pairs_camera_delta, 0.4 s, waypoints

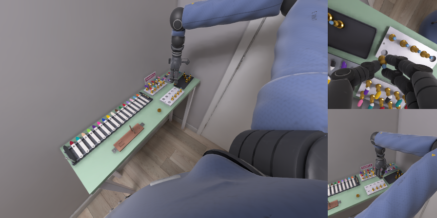R 80 -213 804, 1 66 76, -26 73 -63, 3, tips 0 -14 176, 15 14 179, -15 9 178. Base. Camera 571, 0 -64 -77

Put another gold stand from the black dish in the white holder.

position x=-43 y=+101 z=-83 rotation rx=-0.5 ry=+0.0 rz=-0.1 grip=-3 thumb thumb_x=+0 thumb_y=+4 thumb_z=-1 index index_x=+0 index_y=-5 index_z=-1 middle middle_x=+0 middle_y=+0 middle_z=+0 | base forward=+0 left=+0 turn_left=+0.0
